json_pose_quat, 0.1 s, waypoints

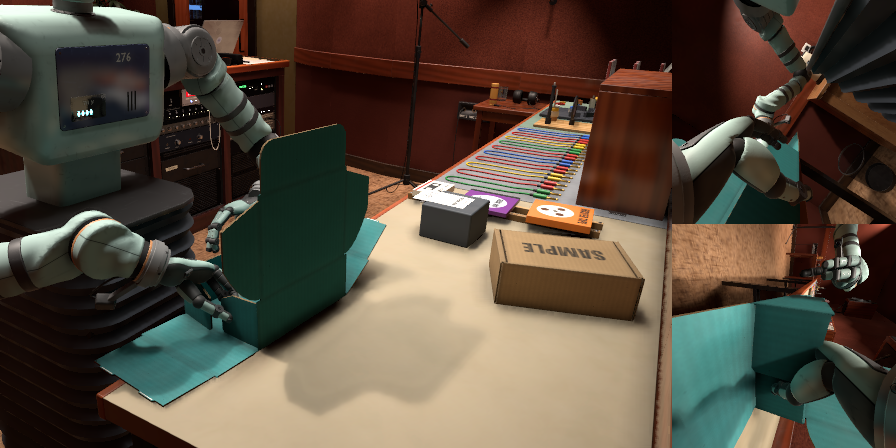R 444 -114 856, 76 5 -65, -1 100 7, 0, tips 12 35 104, 17 45 105, 4 44 106. L 318 35 868, 14 -56 -82, 11 83 -55, 62, tips 12 -2 105, 18 -77 105, 3 -77 106. Base. Camera 910 -662 1278, -44 82 -36, 87 49 4
{"right": {"position": [0.444, -0.114, 0.856], "rotation": [0.420, 0.012, 0.907, 0.035], "gripper": 0.000, "thumb": [0.012, 0.035, 0.104], "index": [0.017, 0.045, 0.105], "middle": [0.004, 0.044, 0.106]}, "left": {"position": [0.318, 0.035, 0.868], "rotation": [0.081, 0.034, 0.953, -0.290], "gripper": 0.062, "thumb": [0.012, -0.002, 0.105], "index": [0.018, -0.077, 0.105], "middle": [0.003, -0.077, 0.106]}, "base": [0.000, 0.000, 0.000]}

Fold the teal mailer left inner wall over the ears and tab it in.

{"right": {"position": [0.445, -0.116, 0.850], "rotation": [0.422, 0.012, 0.906, 0.031], "thumb": [0.019, 0.064, 0.088], "index": [0.016, 0.026, 0.095], "middle": [0.004, 0.030, 0.097]}, "left": {"position": [0.316, 0.075, 0.874], "rotation": [0.078, 0.031, 0.954, -0.288], "gripper": 0.063, "thumb": [0.013, -0.002, 0.105], "index": [0.018, -0.077, 0.106], "middle": [0.003, -0.077, 0.105]}}
